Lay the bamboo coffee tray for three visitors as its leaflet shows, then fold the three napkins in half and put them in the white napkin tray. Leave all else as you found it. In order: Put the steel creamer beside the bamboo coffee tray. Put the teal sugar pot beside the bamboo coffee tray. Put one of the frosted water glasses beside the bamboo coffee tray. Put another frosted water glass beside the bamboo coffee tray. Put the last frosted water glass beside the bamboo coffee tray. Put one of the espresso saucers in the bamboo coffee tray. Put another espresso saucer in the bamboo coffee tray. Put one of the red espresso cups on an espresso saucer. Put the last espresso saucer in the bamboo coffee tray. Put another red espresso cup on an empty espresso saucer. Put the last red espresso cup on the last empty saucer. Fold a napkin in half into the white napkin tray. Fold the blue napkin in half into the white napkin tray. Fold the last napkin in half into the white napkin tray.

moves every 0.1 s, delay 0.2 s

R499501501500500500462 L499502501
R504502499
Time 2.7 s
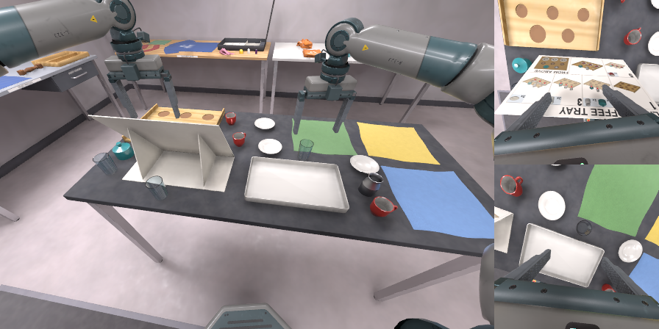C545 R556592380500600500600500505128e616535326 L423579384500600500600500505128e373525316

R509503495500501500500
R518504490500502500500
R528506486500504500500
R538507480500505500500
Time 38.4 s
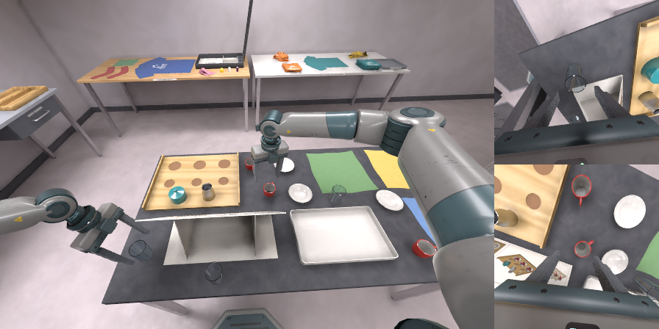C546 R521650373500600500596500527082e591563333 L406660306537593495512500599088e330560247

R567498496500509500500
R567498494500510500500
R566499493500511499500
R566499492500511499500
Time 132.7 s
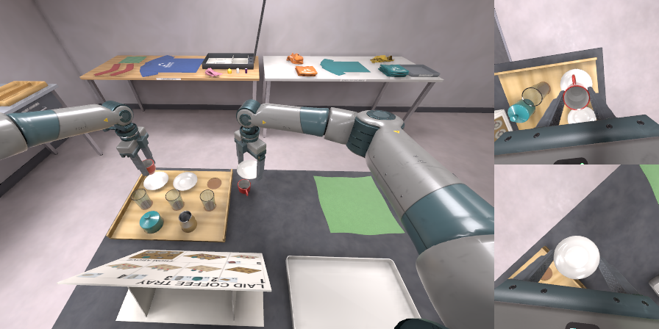C546 R498644379500600500564499423108e572568339 L392646383500600500503500600056e362554304

R427505501500501500500
R430511501
R444524500501501500500
R460536500
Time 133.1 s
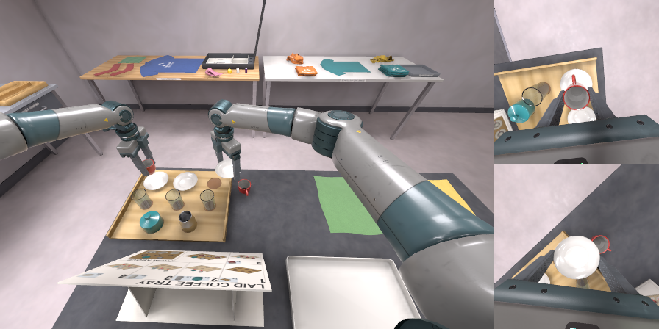C546 R475645381500600500563500422108e550569340 L393646383500600500503500600056e362553304

R478542499
R491541499
R497533498
R500525498
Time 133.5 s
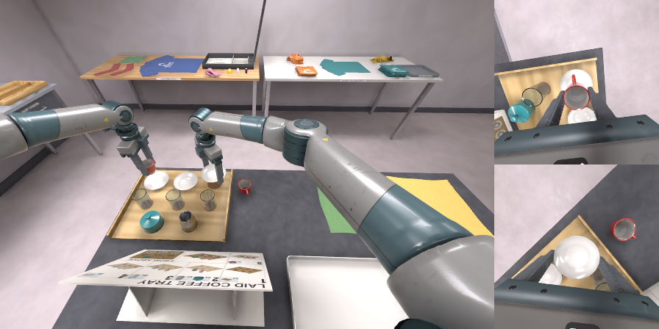C546 R461654381500600500562500422108e533573336 L393646383500600500503500600056e362553304

R499515498
hold
hold
hold
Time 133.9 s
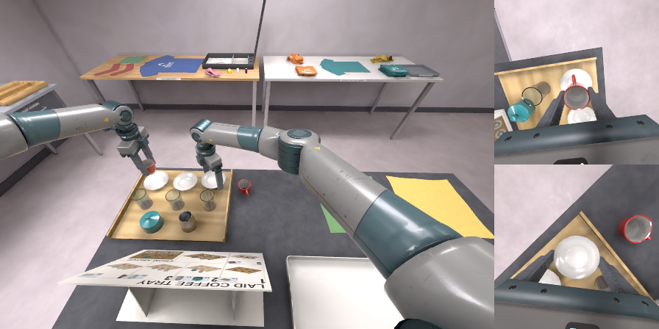C546 R460663381500600500562500422108e530579334 L393646383500600500503500600056e362553304

hold
R500503497
R501506497
R501508497
R501509498
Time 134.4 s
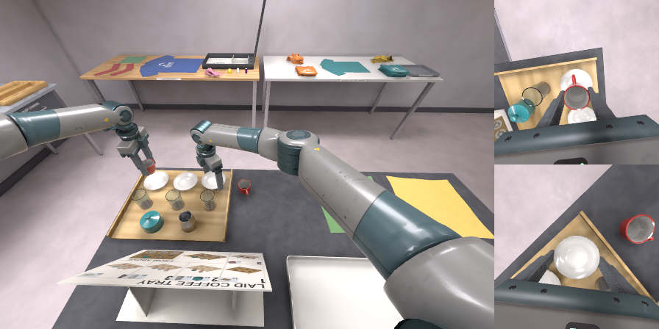C546 R460664381500600500562500422108e530579334 L393646383500600500503500600056e362553304

R500508498
R500507498
hold
hold
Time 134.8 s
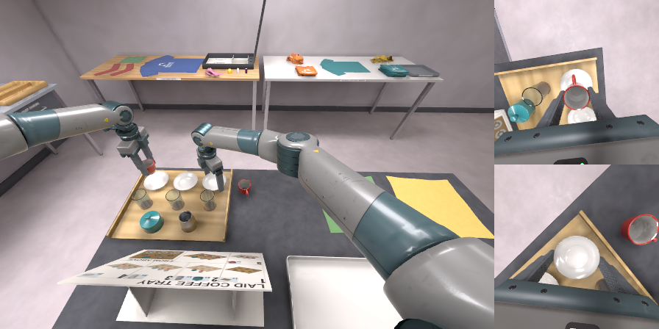C546 R460667381500600500562500422108e530581334 L393646383500600500503500600056e362553304

hold
R500501498500501500520
hold
hold
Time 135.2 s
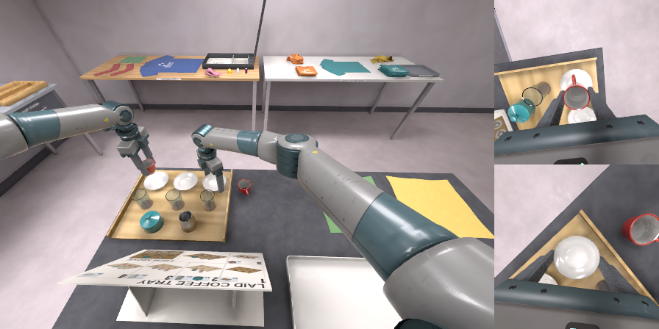C546 R460668381500600500562500422108e529581334 L393646384500600500503500600056e362554304

R499499498500500500500
hold
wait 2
R500491498
R500481498
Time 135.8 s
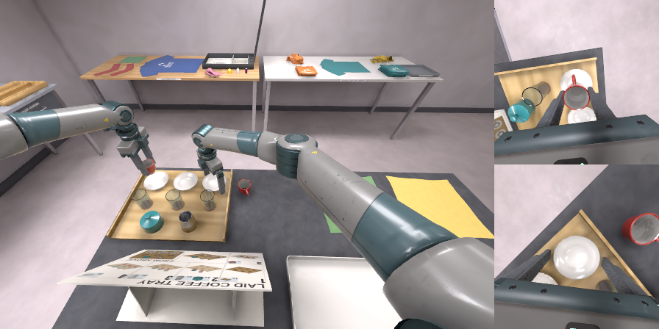C546 R460668381500600500562500421128e529581334 L393646383500600500503500600056e362553304

R500465498
R500452498
R504440496
R511434494
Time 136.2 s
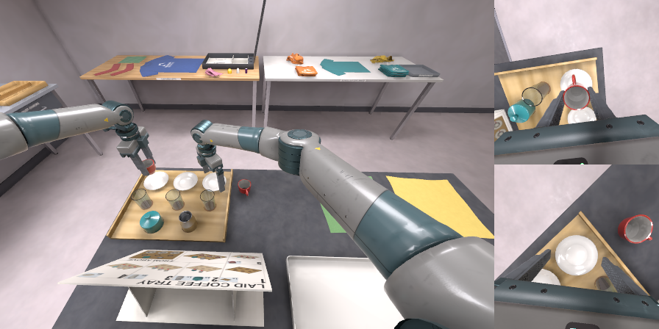C546 R460662381500600500562500421128e531579335 L393646383500600500503500600056e362553304

R529444488500501500500
R546460482500503500500
R562479476499504499500
R570491473499504499500
